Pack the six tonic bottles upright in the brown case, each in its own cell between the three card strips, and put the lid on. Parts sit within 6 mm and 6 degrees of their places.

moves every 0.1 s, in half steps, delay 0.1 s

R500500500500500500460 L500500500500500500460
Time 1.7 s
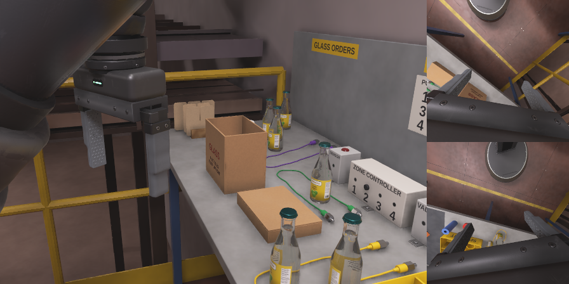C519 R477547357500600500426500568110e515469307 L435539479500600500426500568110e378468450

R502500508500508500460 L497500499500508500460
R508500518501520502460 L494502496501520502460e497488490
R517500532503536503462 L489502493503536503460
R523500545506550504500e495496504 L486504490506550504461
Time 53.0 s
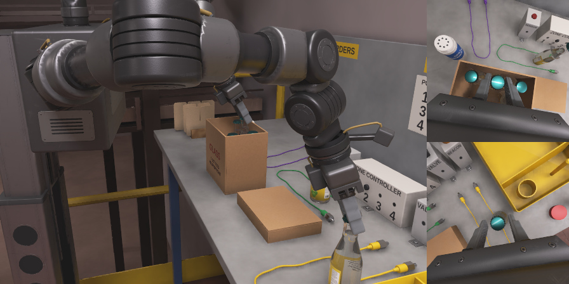C519 R563587396537593498495500400042e487509365 L529581527548587514529500404030e497479562

R498500501500500500470 L498518501e507514496
L498508501e503506497
Le502502499
L500500500500500500510
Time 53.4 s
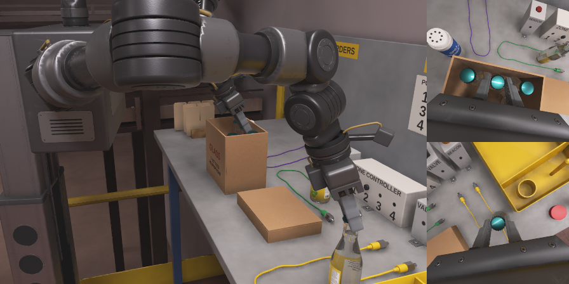C519 R563587396537593498495500400030e487509365 L529586527547587514529500404030e499483560

L500500500500500500505
hold
hold
hold
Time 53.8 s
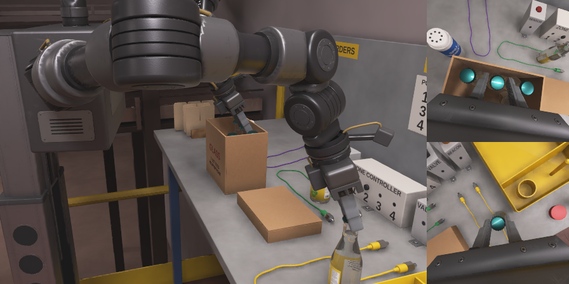C519 R563587396537593498495500400030e487509365 L529586527547587514529500404036e499483560

hold
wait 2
R498482501 L498482501
R496462506 L499462503
R490440526 L499438509
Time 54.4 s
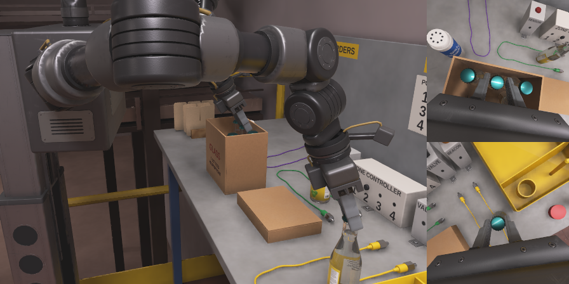C519 R563586396537593498495500400030e487509365 L529585527547587514529500404035e499482560

R476430550 L497426522499498503500e464446537
R467428574 L495422548499496503500
R459432587 L493428576499494503500
R457440596e511436541 L493440595499496503500
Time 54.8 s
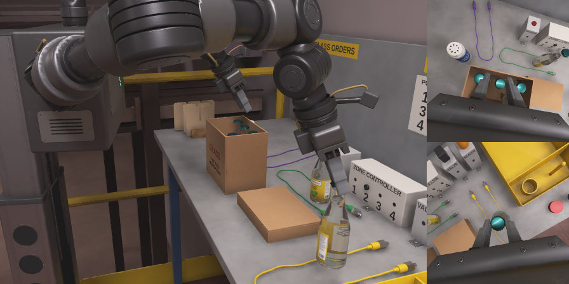C519 R558573406537593498495500400030e487502368 L528569533546587515531500405035e492472568

R456446598e512428549 L493450603499496503500
R454448599e510422558 L493456607499496504500
R452450600e508424565 L493458607499494504500
R452454600500502500500e510430568 L491462608499494504500
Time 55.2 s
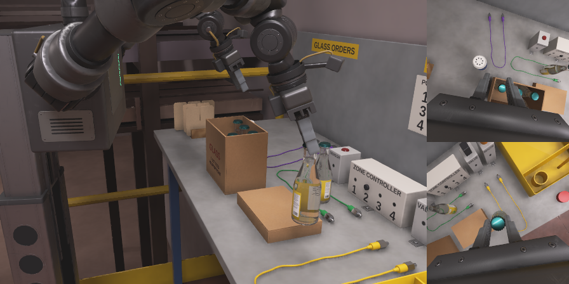C519 R549562426537593498495500400030e489489377 L527559554544589515534500406035e483466590

R452456600e513438572 L491464608499494503500
R453456601e510438577 L493466609
R453456601e496428585 L493468607501496502500
R453458601e491430589 L492472604501494504500
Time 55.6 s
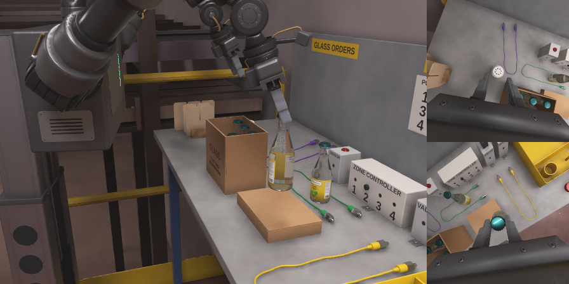C519 R540553446537593498494500400030e491476391 L526552575542590515537499407035e471466612

R452458600e491438589 L494474597
R453458601e491448589 L494480578499496503500
R452460600e489454590 L496488560
R454460599e485460591 L499496536
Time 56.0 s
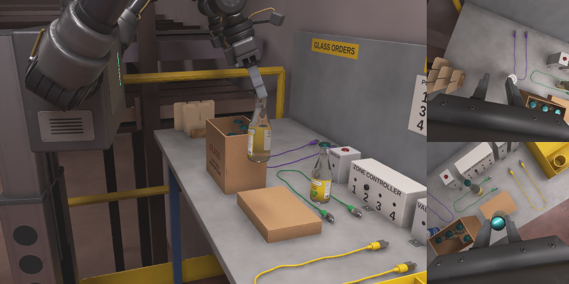C519 R530545466537593498494500400030e489463409 L524548593539591516539499408035e460470626

R454460599e481462590 L499500517
R456464596e478468589 L497502505
R458468589e478472583 L498500501
R465474574e480480569
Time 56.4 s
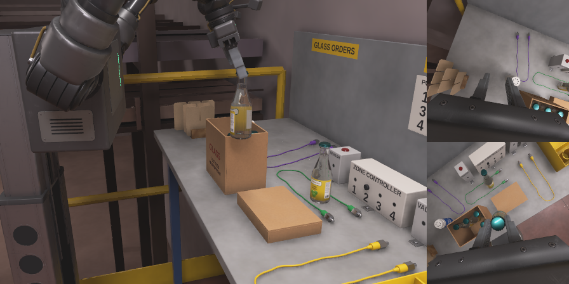C519 R521538486537593497494500400030e486455427 L524548597539591516540500408035e457471630

R474482557
R484490535
R492496515
R497500503
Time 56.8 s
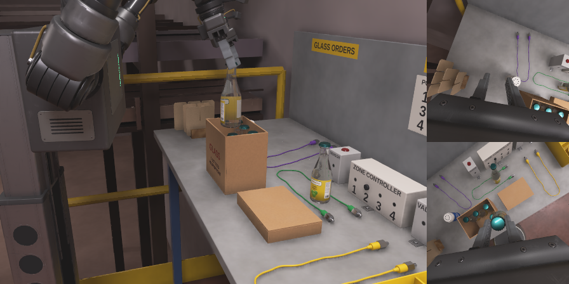C519 R516535497537593498494500400030e483453438 L524548597539591516540500408035e457471630

R498500501
hold
hold
hold
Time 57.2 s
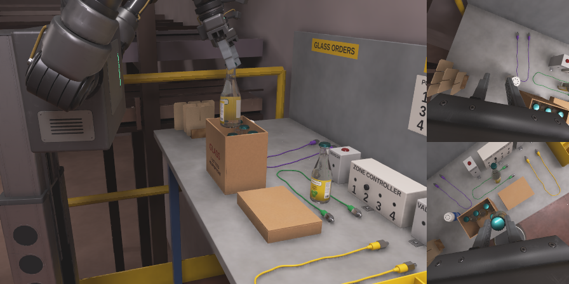C519 R516535497537593498494500400030e483453439 L524548597539591517540500408035e457471630

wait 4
L499500498
hold
hold
hold
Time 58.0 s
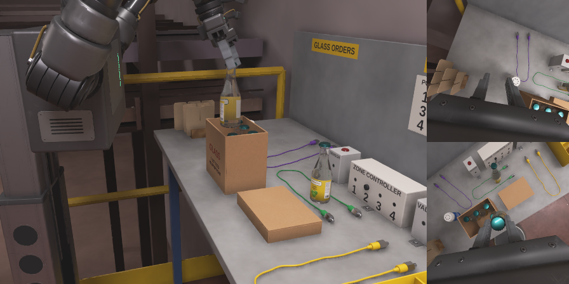C519 R516535497537593498494500400030e483453439 L524548597539591516540500408035e458471630

B500500504
B500500516
B500500533
L497500505500498500500 B500500549
R498496507 L496500508 B500500561
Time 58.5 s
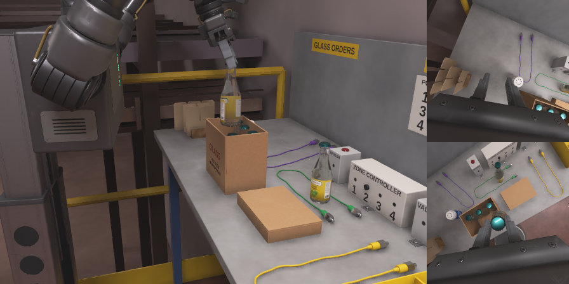C519 R516535502537593500499500400030e486453443 L520548602538591519544500410035e452471632

L496500506 B500500567
B500500566
R497498499 B500500562
B500500552
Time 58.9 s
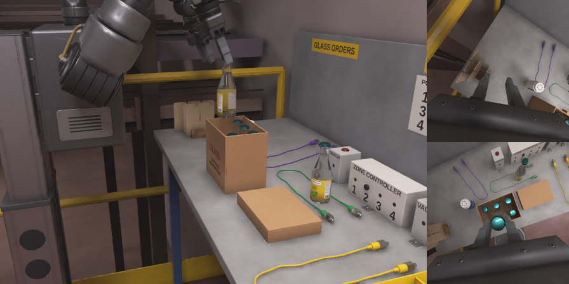C519 R514535524536593507518500402030e496453459 L498548623534591526561500421035e426471638

R499498496 B500500538
R501498496 B500500522
L503500497
R503498495 L504498494
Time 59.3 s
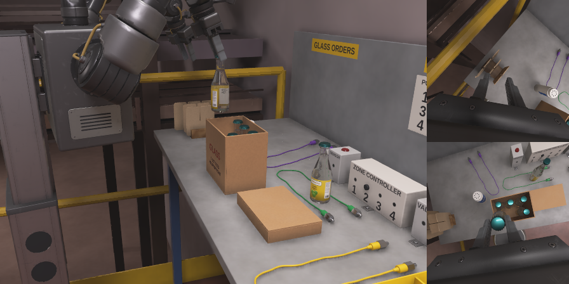C519 R510535537535593511530500405030e500453471 L482548633530591529570500429035e409471639

hold
hold
hold
R498498501499502498500
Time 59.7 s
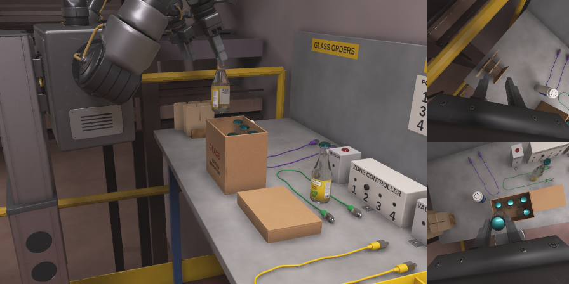C519 R511535536535593511530500405030e500453470 L483547632530591530570500429035e409471639

hold
R499498498500500500500 L500500500
hold
hold
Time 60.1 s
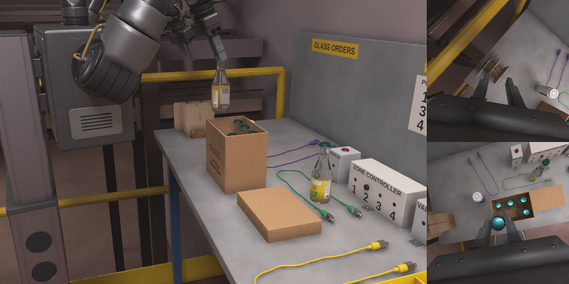C519 R510535536536593511529500404030e500452471 L483548632530591530570500429035e409471639

hold
R497514499
R497532499
R499554498
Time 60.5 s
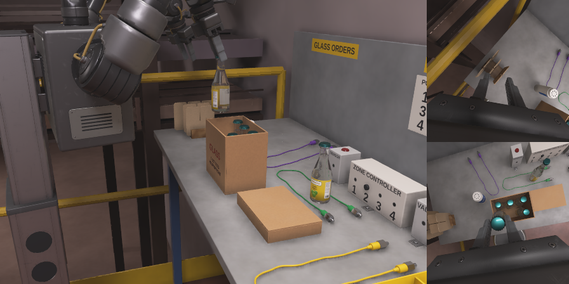C519 R510536536536593511529500404030e501453471 L483548632530591530570500429035e409471639

R499570498
R496586499
R492596502e527542552
R492600502e525546559
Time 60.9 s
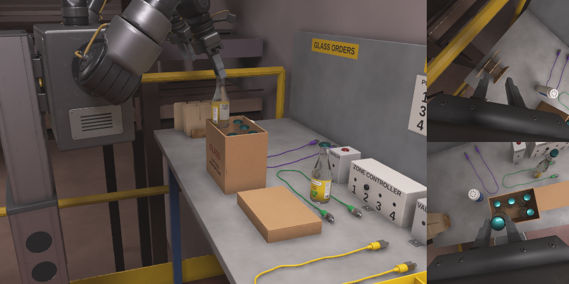C519 R510550536536593511529500404030e506459477 L483548632530591530570500429035e409471639

R492600502e526552561
R494596500e526558561
R496590499e522558556
R497574499e519550544
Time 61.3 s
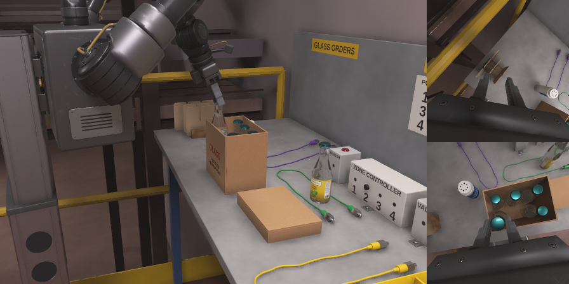C519 R509571537536593511529500404030e512469489 L483548632530591530570500429035e409471639

R497556499e513540534
R497538499e509528522
R499524498e505520515
R499512498e502512508
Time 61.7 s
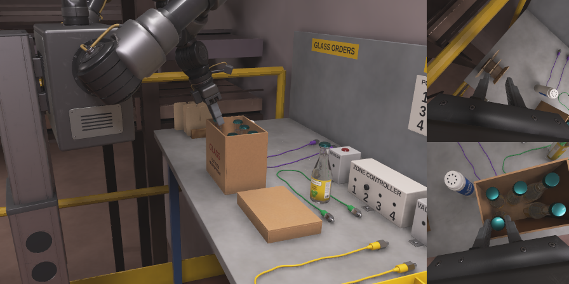C519 R509584537536593511529500404030e515478497 L483548632530591530570500429035e409471639

R499506498e501506504
Re500502500
R500502500500500500510
R500502500500500500505
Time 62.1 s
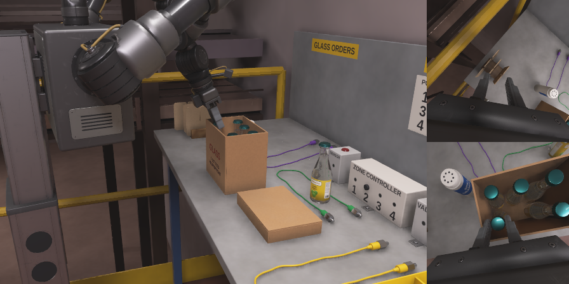C519 R509586537536593511529500404030e516480498 L483548632530591530570500429035e409471639

hold
hold
hold
hold
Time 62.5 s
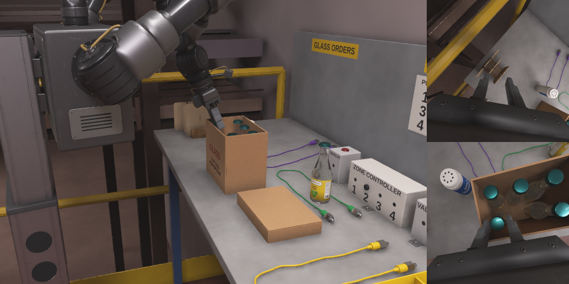C519 R509586536536593511529500404035e516480498 L483548632530591530570500429035e409471639

hold
hold
R499482498
R501462497
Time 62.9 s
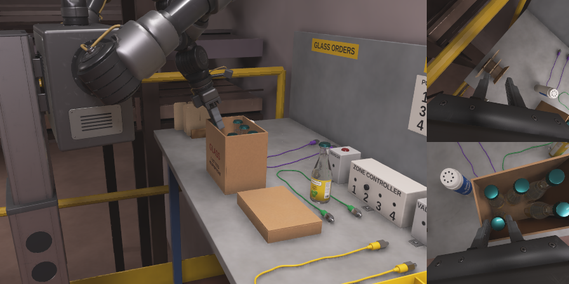C519 R509586537536593511529500404035e516480498 L483548632530591530570500429035e409471639

R508442493
R518432486499500503540
R545438469500502506540e518462412
R570456450499504509540
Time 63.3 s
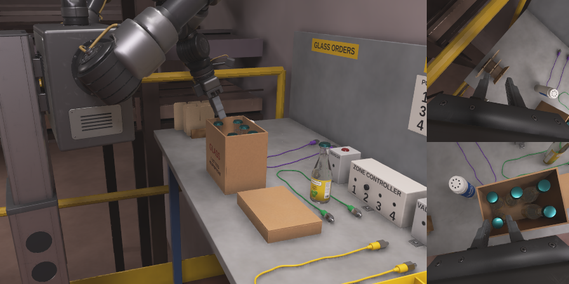C519 R510576535535593510529500404036e515473490 L483548633530591530570500429035e409471639

R587476438499504509536
R592488434498504507500
R592494434496504508500
R591496437496504508500e530520406
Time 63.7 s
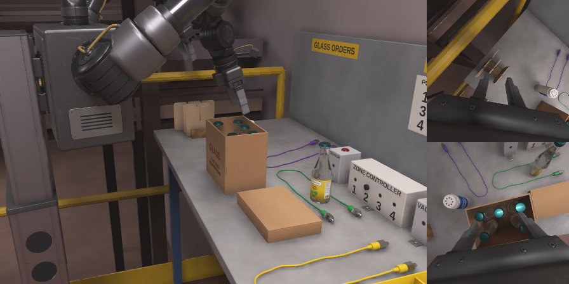C519 R526570524530595509527501404086e523472469 L483548632530591530570500429035e409471639

R589500437498502507500e524522412
R591504437498502507500e520524420
R592504434498504507500e517526429
R592506434498504507500e514526439
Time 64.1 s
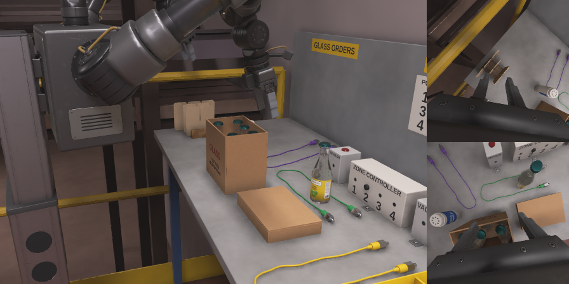C519 R545569511525597507525500403086e529477451 L483548632530591530570500429035e409471639

R591506437498504507500e512524448
R589508437498504507500e517534455
R585508439498504507500e519542462
R579512445498504507500
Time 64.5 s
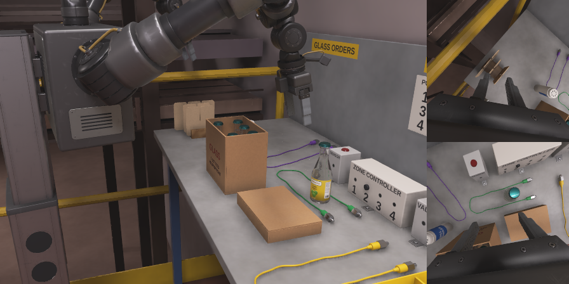C519 R563571498519598505522501403086e532483439 L483547632530591530570500429035e409471639

R562516457
R541520472499502503500
R517516488
R505510496
